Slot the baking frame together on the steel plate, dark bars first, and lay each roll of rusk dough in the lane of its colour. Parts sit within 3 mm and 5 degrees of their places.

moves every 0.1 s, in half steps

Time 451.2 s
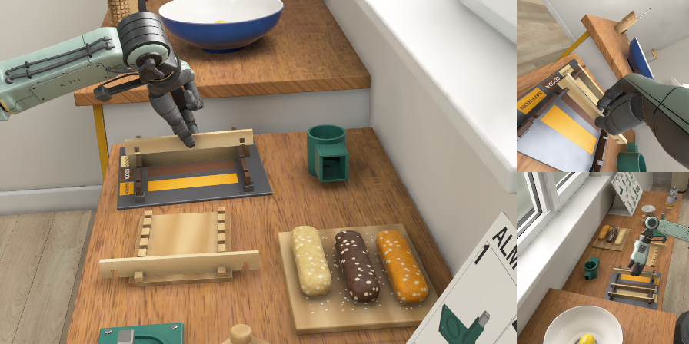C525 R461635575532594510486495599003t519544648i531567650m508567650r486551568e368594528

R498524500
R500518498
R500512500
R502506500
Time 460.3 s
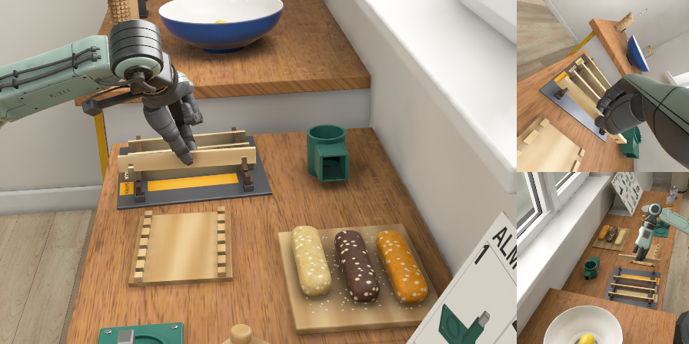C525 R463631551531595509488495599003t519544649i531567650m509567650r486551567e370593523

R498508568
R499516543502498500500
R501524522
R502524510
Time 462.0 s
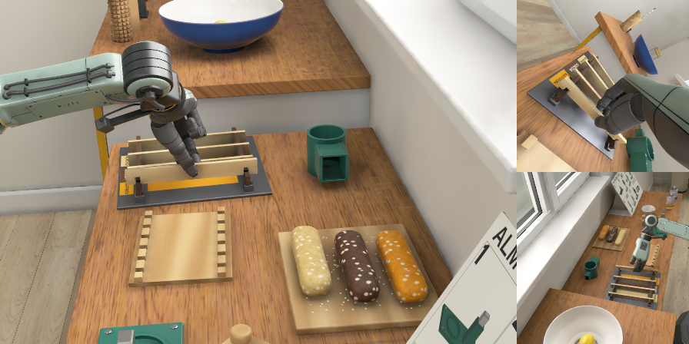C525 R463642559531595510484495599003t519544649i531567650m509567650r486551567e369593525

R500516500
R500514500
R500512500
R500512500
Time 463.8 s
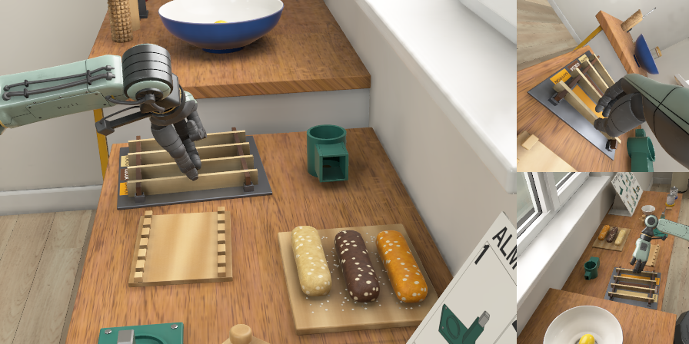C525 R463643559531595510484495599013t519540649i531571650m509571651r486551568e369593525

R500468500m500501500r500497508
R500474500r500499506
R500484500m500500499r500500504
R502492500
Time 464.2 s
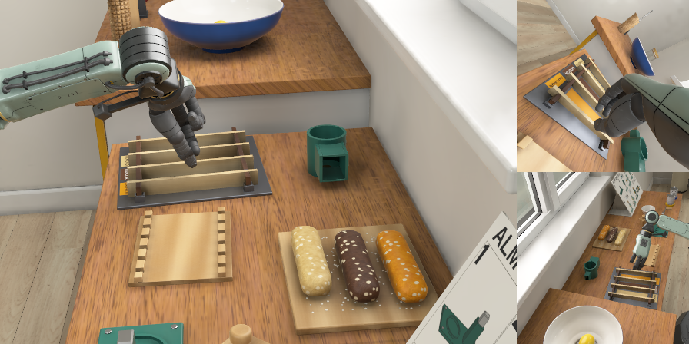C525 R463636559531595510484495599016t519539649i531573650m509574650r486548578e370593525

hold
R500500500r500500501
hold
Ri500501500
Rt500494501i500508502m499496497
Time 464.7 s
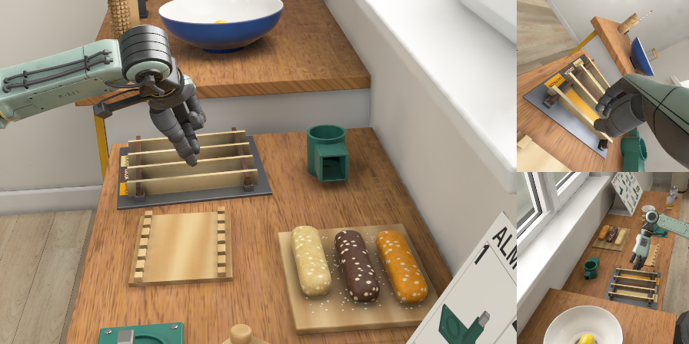C525 R463636559531595510484495599016t519539649i531574650m509574649r486548580e370593525

Rt500479503i498525504m498483483
Rt500462501i495538501m498477461
Rt501460498i491539496m500487453
Rt501470496i492526495m501498464
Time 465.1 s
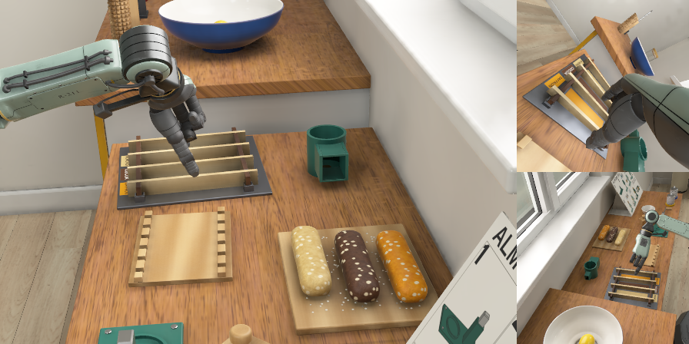C525 R463636559531595510484495599069t520497650i524619651m507552602r486548580e370593525

Ri494512496m501501481
Rt500494498
hold
hold
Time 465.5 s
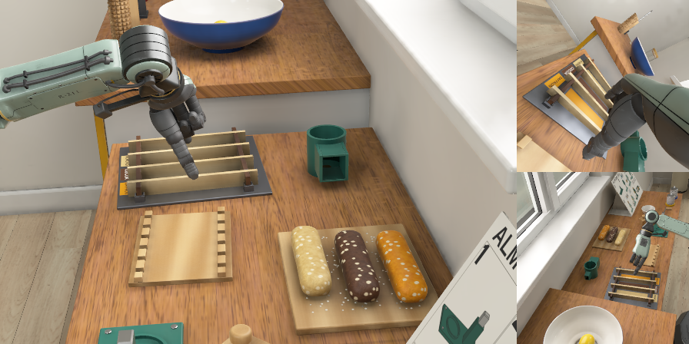C525 R463636559531595510484495599081t520487647i520622649m508552590r486548580e370593525

hold
R500498500
Re500506500
Re502516500
Re504524501
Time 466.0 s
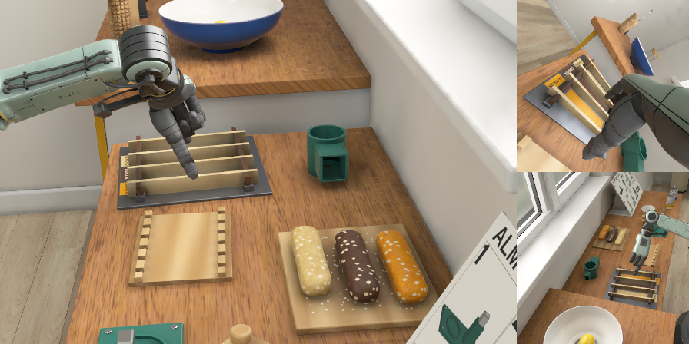C525 R463636559531595510484495599081t520487647i520622649m508552590r486548580e370595525

R500498500e506528501
Re506532501
Re508534500
Re510536500
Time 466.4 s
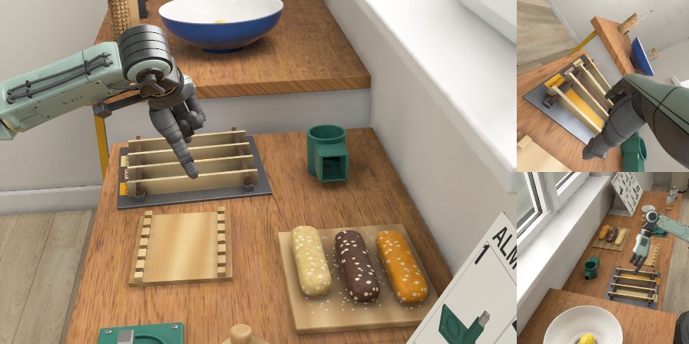C525 R463635559531595510484495599081t520487647i520622649m508552590r486548580e371602525

Re510536500
Re512536500
Re512532500
Re510526500
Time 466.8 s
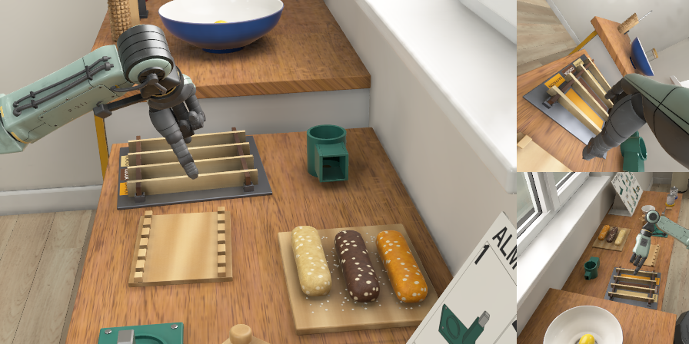C525 R463635559531595510484495599081t520487647i520622649m508552590r486548580e374609525

R500502500e506518501
Re504512501
hold
hold
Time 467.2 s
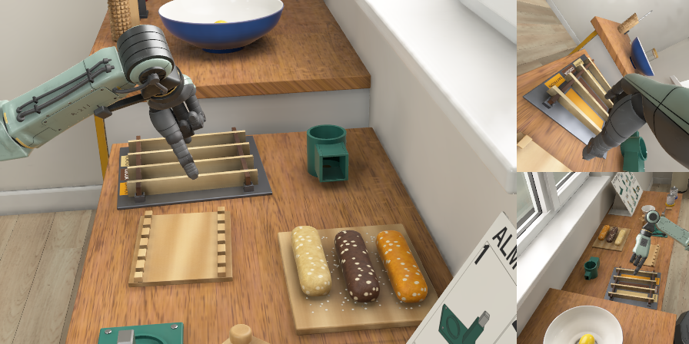C525 R463635559531595510484495599081t520487647i520622649m508552590r486548580e375612525

hold
hold
R503496493500504498500t500507501i500498500
R507490484500510498500t500510502i500494501
R514488470500518500500t499512501i499493500
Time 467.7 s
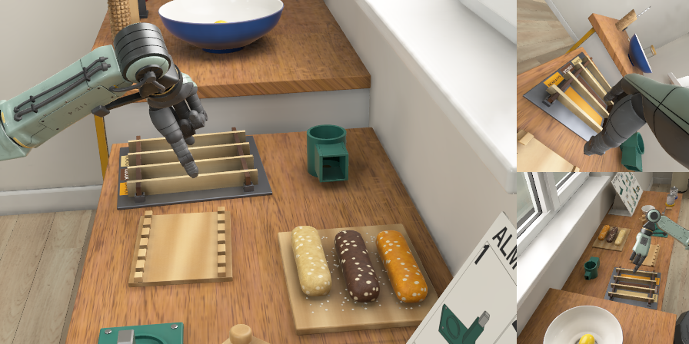C525 R463634558532594508487496599071t520493648i520616651m508552590r486548580e374612525

R522488457498526500500t499511500i499494499
R530490449498532498500t500511500
R536492446500536498500t500510500i500494499
R542496444498536498500t500510500i500492500
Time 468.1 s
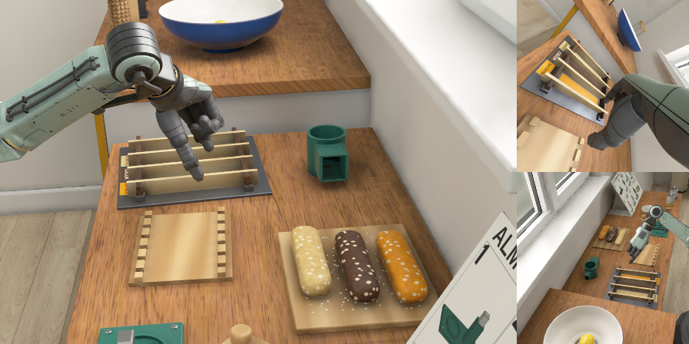C525 R471632545533594499514496599051t520509649i519607650m508552590r486548580e374612523

R545498444498536498500t500510500i500490500
R550498445498536498500t500510500i500490500
R552498446498538498500t500503500i500490500
R557496447497538496500t500502500i500496500
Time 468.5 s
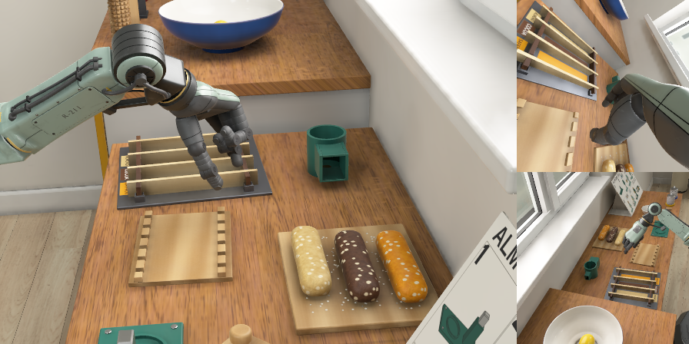C525 R482632532532594489541497591036t520518649i519594650m508552590r486548580e377611521

R558498447497536496500t500498500
R560498447498536498500t500504499i501496499m500500498r500500499
R563498448498536498500t500501500i500498500m500501500r500501500
R565496448496536499500i500499500
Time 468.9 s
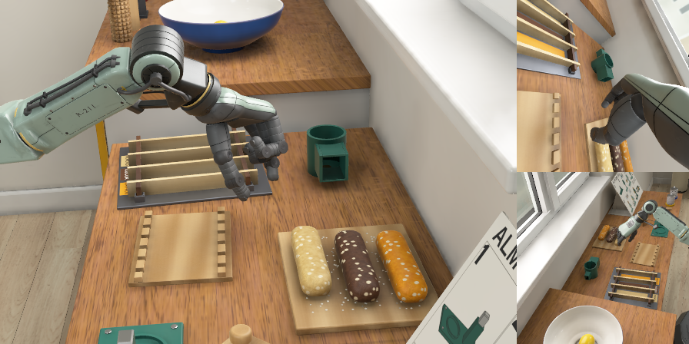C525 R495631520528594480564498577034t519520649i520592650m508553589r486549579e384609519

R565496448496536499500t500504500i500496500m500500499r500500499
R567496449498538498500t500501500i500499500m501500500r500499500
R569498449498538498500t500503500i500497500
R571498450498536498500t500499500i500501500m500500501r500500501
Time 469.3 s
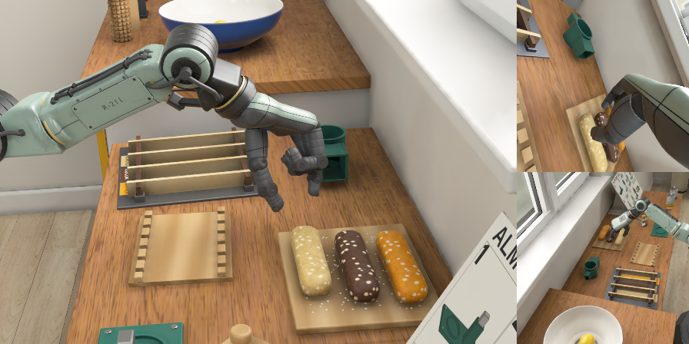C525 R507631509521594472581499559031t519522649i520590650m508553589r486548579e394605517

R575496450496536499500
R580496451496536499500
R582496452498536498500
R582500454498534498500
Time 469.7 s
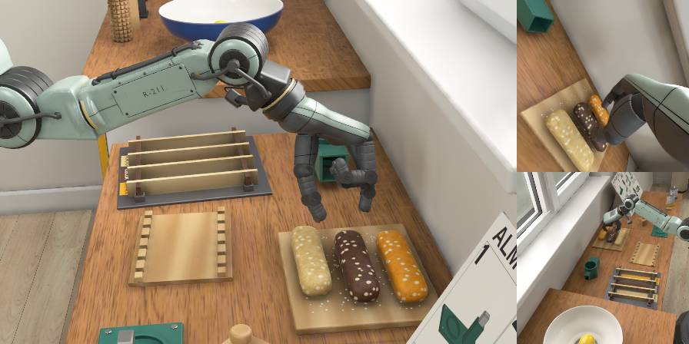C525 R526631496511593466595501531032t519521649i520591650m508552590r486548580e408596515

R581500457496532499500
R574504462496528499500
R565508470497524496500
R549514480497516496500
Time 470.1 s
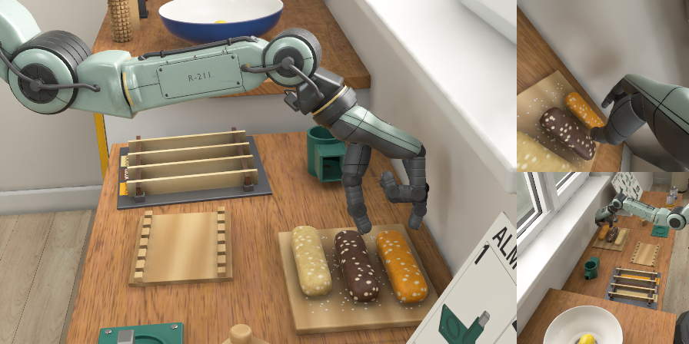C525 R540632487503593463599501511032t519521649i520591650m508552590r486548580e423583514

R531520490498510498500
R514524497
R504524501
R500520502
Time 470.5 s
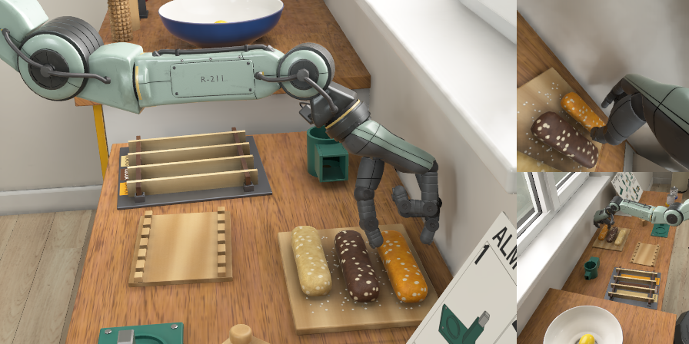C525 R543637486502592462600501508032t519521649i520591650m508552590r486548580e427578514

R500514502
R500508502
hold
hold
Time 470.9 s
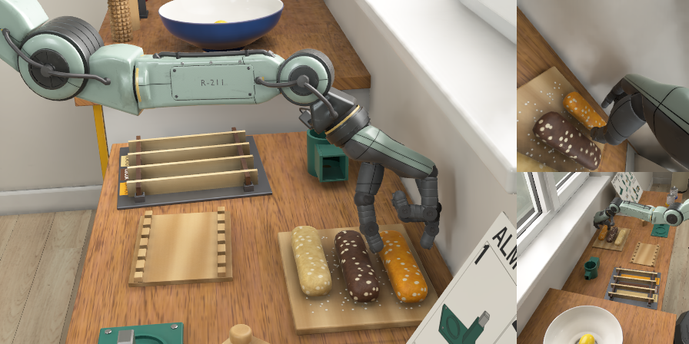C525 R543639486503592462600501508032t519521649i520591650m508552590r486548580e427578514

R500502500
R502510500502500500500
R504518499
R502522500
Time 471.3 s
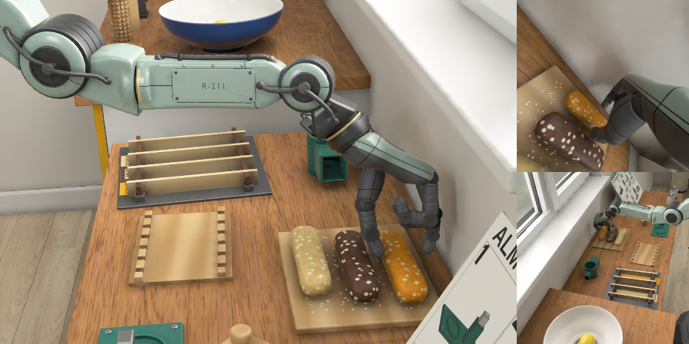C525 R544642486503593463600500508032t519521649i520591650m508552590r486548580e428577513

R500522502
R500520502
R500516500
R500514500
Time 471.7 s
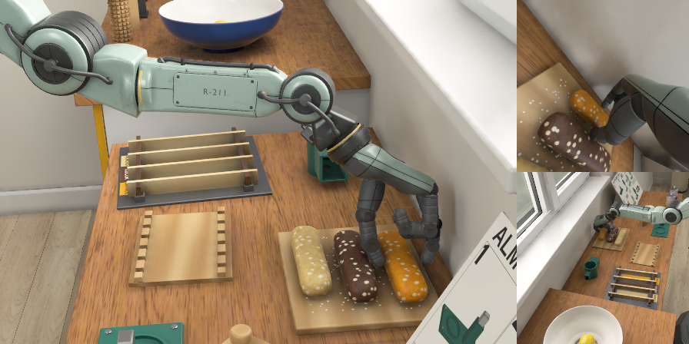C525 R544646486503593463600500508032t519521649i520591650m508552590r486548580e429576513

R498510500t500502500i500499500
R494504499t500501500
R492502500t500504500i500496500m500500499r500500499
R494500499t500508499i500492499m500500496r500500497
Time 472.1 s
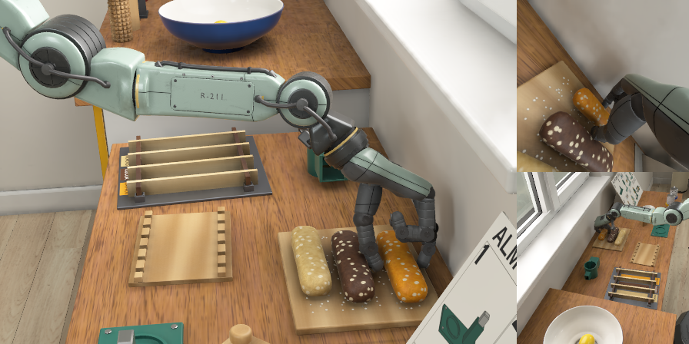C525 R543647486503593463600500508027t519524649i520589650m508552589r486548579e428577513

Rt501510499i501490499r500500496
Rt501509499i501491499m500500496r500500496
Rt500498500i500501500m500500503r500500503
Rt500502500i500498500m500500503r500500503
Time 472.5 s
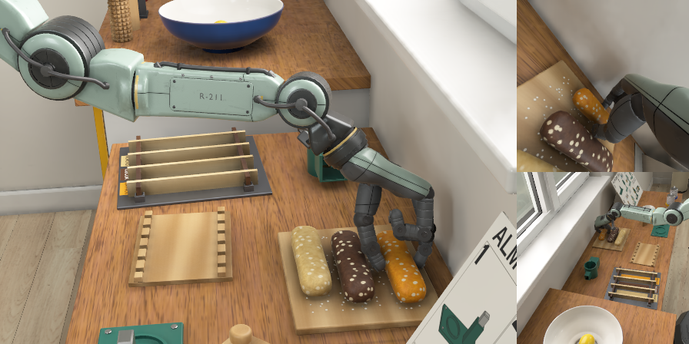C525 R543647486503593463600500508022t520527648i520585650m508552587r486548578e427578513

Rt500506499i500494499m500500499r500501499
Rt501508499i501492499m500500496r500500496
Rt501509498i501491498m500500496
Ri501491498m500500496r500500497
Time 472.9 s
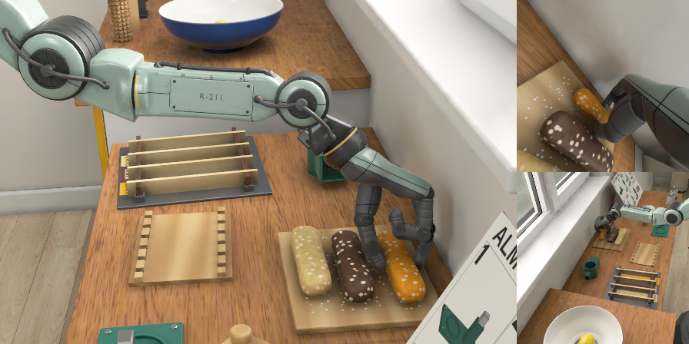C525 R543647486503593463600500508020t520529648i520583649m508552584r486548575e427578513

Rm500500496r500501497
Rt500508499i501492499m500500496r500501497
Rm500500496r500501497
hold
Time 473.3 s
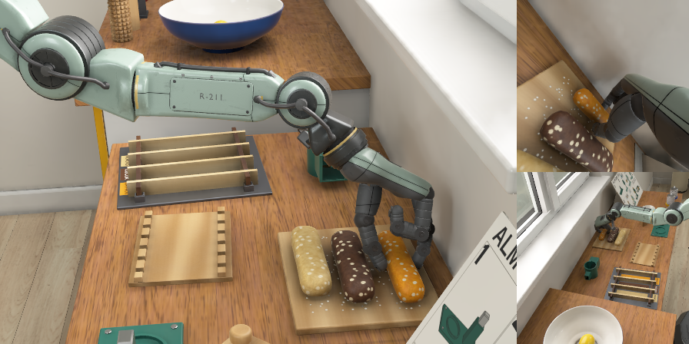C525 R543647486503593463600500508017t520531648i520582650m508552578r486550571e427578513

R500496500t500509498i501491498m500501498r500501497
R500492500
R500482500
R500474500m500501499r500501499
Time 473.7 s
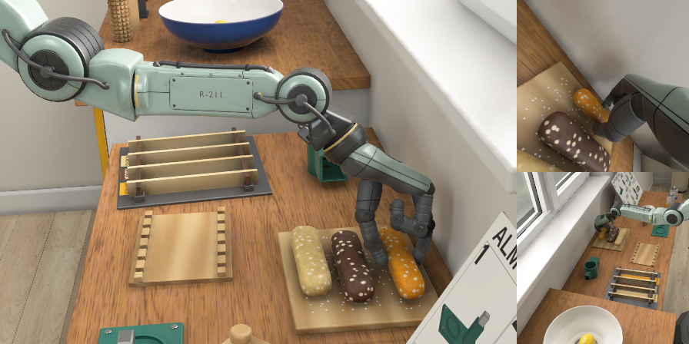C525 R543644486503593463600500508017t520532648i520581649m508553577r486551568e427578513

R500468500
R498462500
R498462500
R498466502
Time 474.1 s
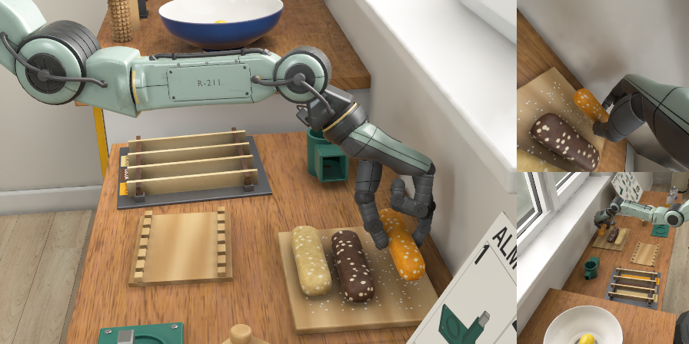C525 R542637486503593463600500508017t520532648i520581649m508554576r486551568e426579513

R493470507500496500500
R483472518500490500500
R466480532500482500500
R452486545500474500500
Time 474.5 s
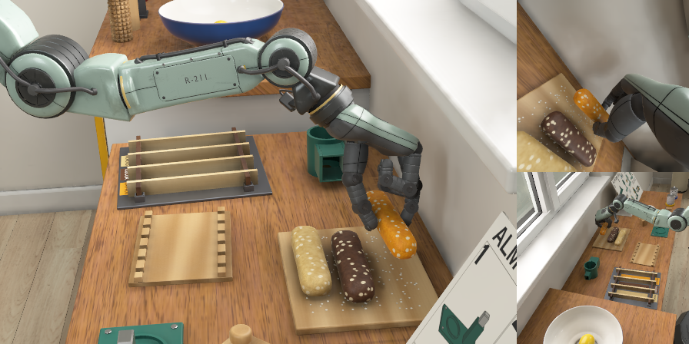C525 R538632491507593463598500519017t520532648i520581649m508554576r486551568e421585515

R442492553500468500500
R436494558500466500500
R435498560500464502500
R435498560500464502500
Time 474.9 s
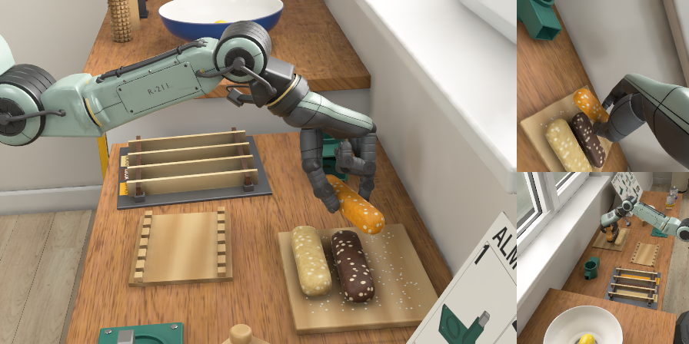C525 R524630505517592466590499544016t520532648i520581649m508554576r486551568e408596517

R435500560500464502500
R435500560500464502500
R435500559500464502500
R435502559500464502500
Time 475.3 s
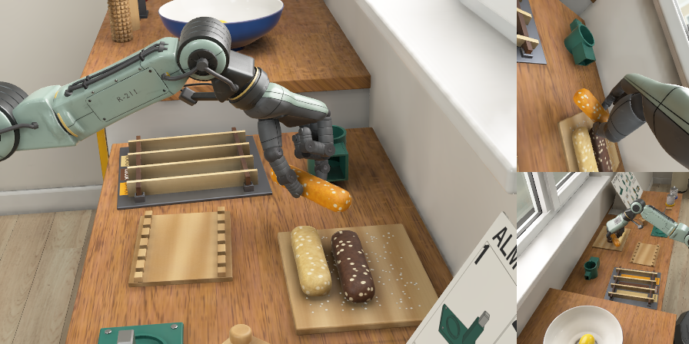C525 R511630518526592471575500566016t520532648i520581649m508554576r486551568e397603520

R437502560500464502500
R437500560502464502500
R436500558502464502500
R436500558500464502500
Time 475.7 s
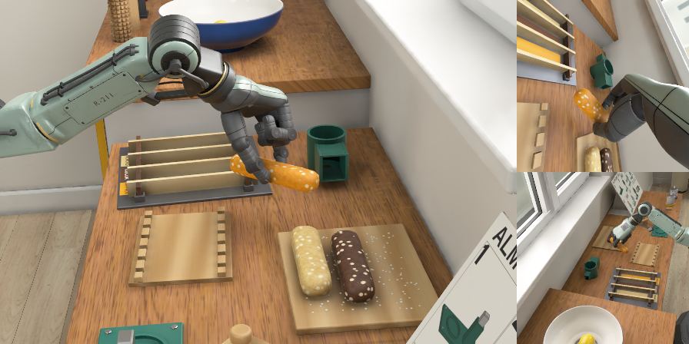C525 R497630532533592479554500584016t520532648i520581649m508554576r486551568e388608522

R437500560500464502500
R437500560500464502500
R436500558500464502500
R437502560500464502500
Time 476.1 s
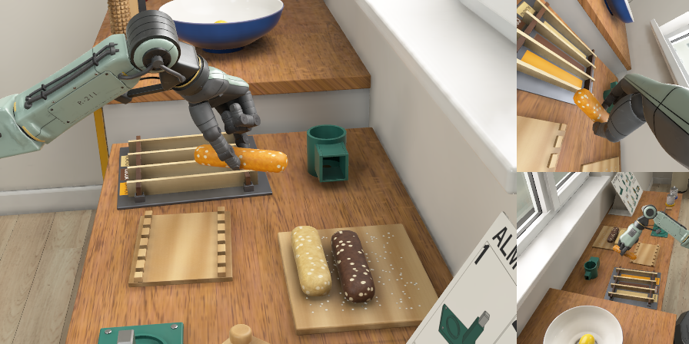C525 R483630545537592488529500596016t520532648i520581649m508554576r486551568e380610524

R437502560500464502500
R437500560502464502500
R436502558502464502500
R438506558500466502500
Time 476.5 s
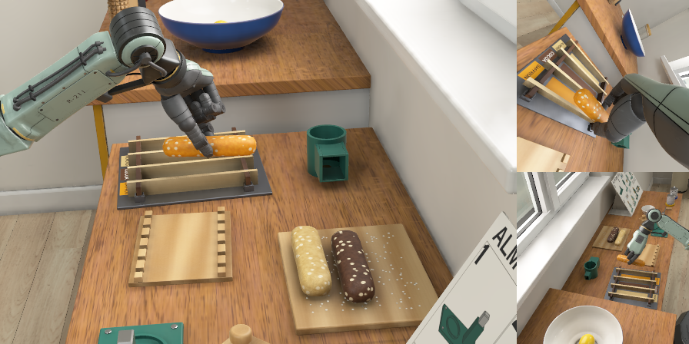C525 R471630557539592498506500600016t520532648i520581649m508554576r486551568e374612526

R449510549500470502500
R459514539500476502500
R474520524500484502500
R486524513502490502500
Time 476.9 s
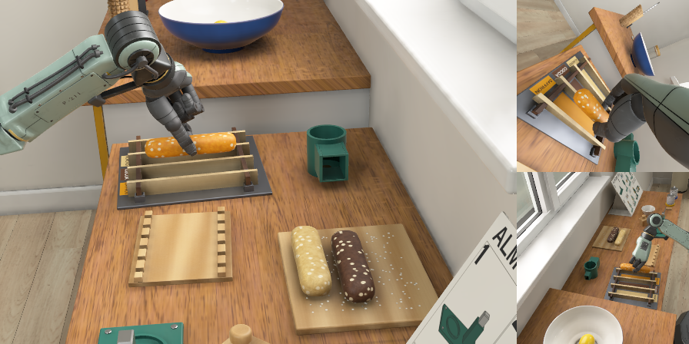C525 R462634567538592505487501599016t520532648i520581649m508554576r486551568e371613527

R495524505
R498522502500500500500
R500516500
R500510500
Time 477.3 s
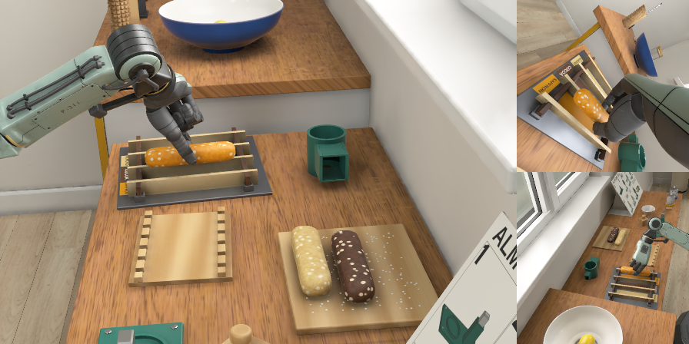C525 R462639567538592505486500599016t520532648i520581649m508554576r486551568e369613527

hold
hold
hold
R493502497501500494500
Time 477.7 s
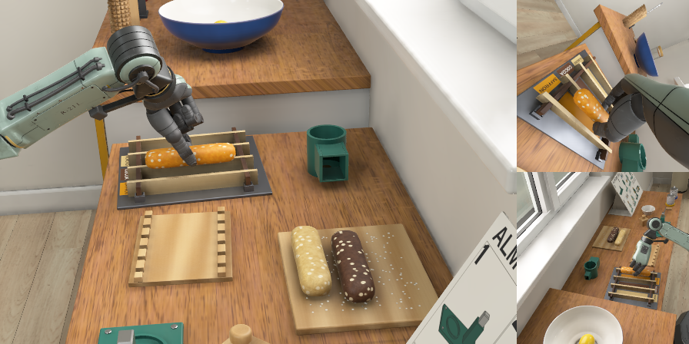C525 R462639567538592505486500599016t520532648i520581649m508554576r486551568e369613527

R489504496501500487500
R489506496504500481500
R494508499505498474500
R496512499504500471500
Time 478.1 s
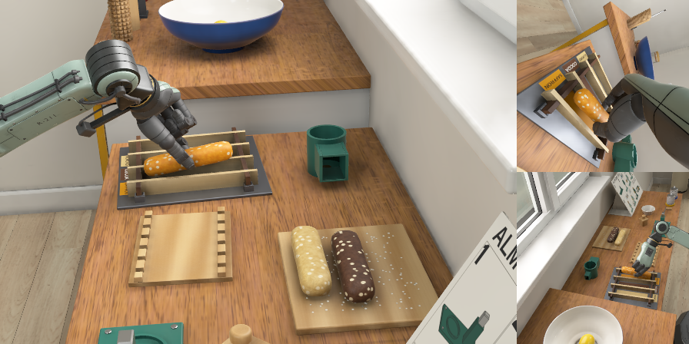C525 R461641567553585508485500599016t520532648i520581649m508554576r486551568e359615526

R496514499504500469500
R494512499505500473500
R496508499504500481500t501508499
R498506498501500487500
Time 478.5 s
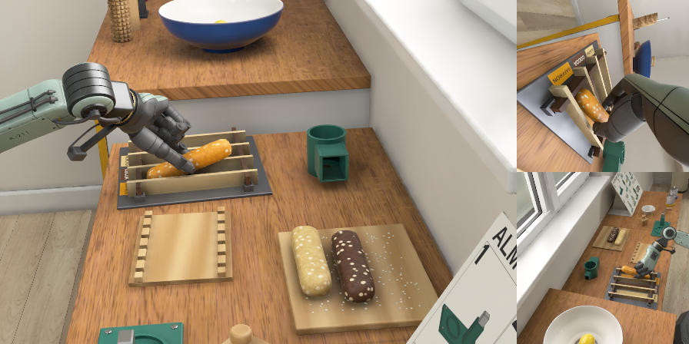C525 R460643566567574510486500599016t520532648i520581649m508554576r486551568e347615525

R500504500500500492500
R500502502501500496500
R498500500
hold
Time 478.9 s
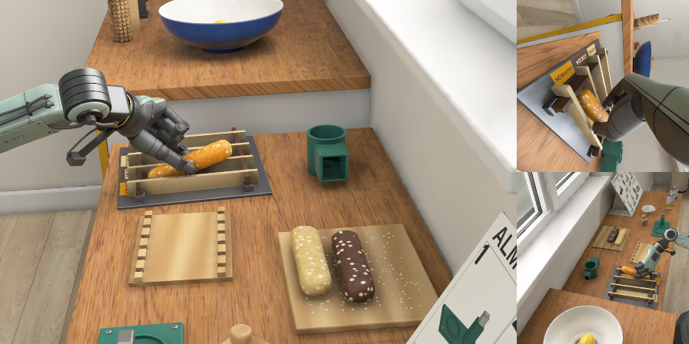C525 R460643567569572510486500599016t520532648i520581649m508554576r486551568e345615525

hold
R500500500t501506499i501493499
Rt500502500i500498500
Rt500499500i500501500
hold
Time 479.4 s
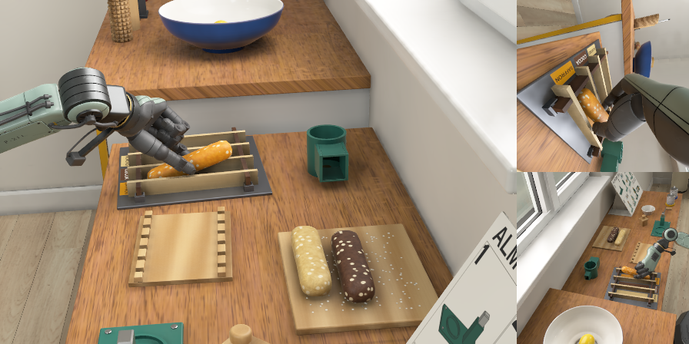C525 R460643567569572510486500599018t520531649i520582650m508554576r486551568e345615525

Rt500499500
Rt500499500i500501500
Rt500495500i500504500m500499504r500498504
Rt500495500m500498508r500499506
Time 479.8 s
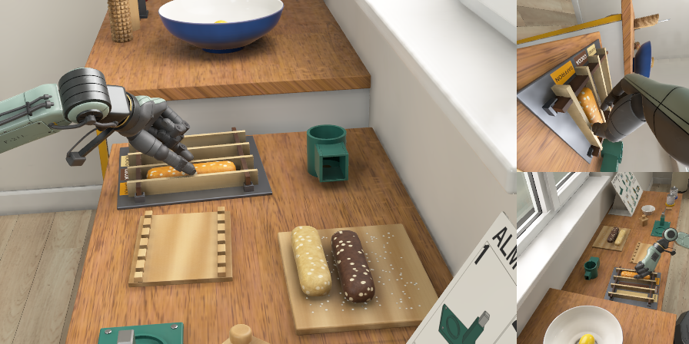C525 R460643567569572510486500599020t520529648i520584650m508554577r486551569e345615525

Rt500496500m500498509r500499506
Ri499501500m500500507r500499507
R500498500t500499500m500500505
R500492500r500499504
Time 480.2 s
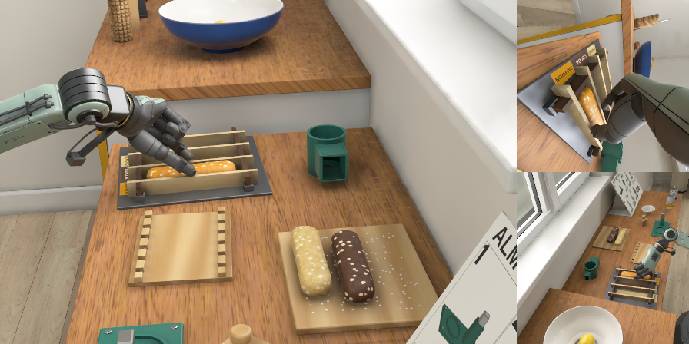C525 R460643567569572510486500599024t519526648i519587649m508552587r486549577e345615525

R500484500m500500502
R500474500
R502468500t500497500i500503500m500501501r500500501
R507468494500504502500t500495500i500505500
